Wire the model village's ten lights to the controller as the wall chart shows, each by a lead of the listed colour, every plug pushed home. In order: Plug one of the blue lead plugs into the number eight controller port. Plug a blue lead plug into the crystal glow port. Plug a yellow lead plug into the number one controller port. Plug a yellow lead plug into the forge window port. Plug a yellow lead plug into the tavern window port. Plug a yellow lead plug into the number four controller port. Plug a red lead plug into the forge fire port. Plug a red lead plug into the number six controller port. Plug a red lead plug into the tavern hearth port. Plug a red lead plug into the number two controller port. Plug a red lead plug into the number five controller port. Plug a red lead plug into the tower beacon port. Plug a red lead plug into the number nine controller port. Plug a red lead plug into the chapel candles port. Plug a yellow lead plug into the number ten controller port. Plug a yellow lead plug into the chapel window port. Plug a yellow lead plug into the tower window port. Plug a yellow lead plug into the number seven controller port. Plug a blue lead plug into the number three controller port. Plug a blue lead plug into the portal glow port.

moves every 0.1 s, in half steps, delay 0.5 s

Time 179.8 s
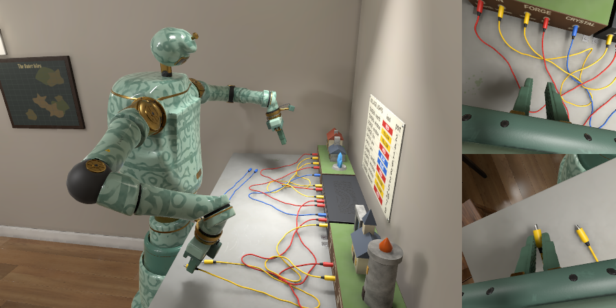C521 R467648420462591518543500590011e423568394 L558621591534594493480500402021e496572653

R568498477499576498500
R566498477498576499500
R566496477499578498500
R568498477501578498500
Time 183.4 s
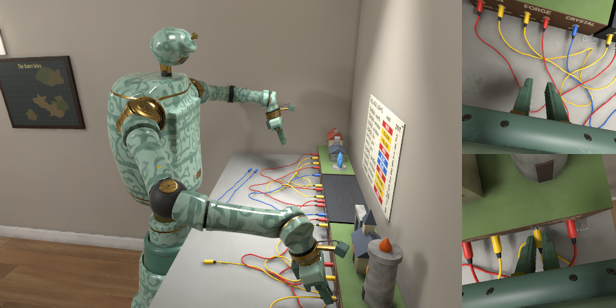C521 R552653392540591492480500402011e460587407 L558621591534594493480500402021e496572653

R498500499
R498500499e495494496
hold
hold
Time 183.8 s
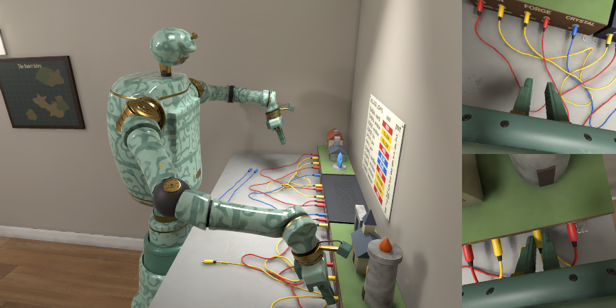C521 R553653392540591492480500402011e462587408 L558620591534594493480500402021e496572653

hold
hold
hold
hold
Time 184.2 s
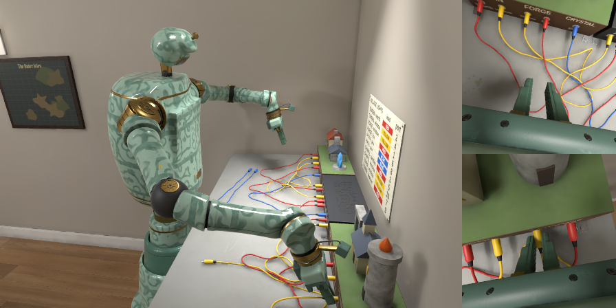C521 R553653392541591492480500402011e460587407 L558621591534594493480500402021e496572653

R498500499500500500510
hold
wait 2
R493482504500498500500
R481454507500494500500
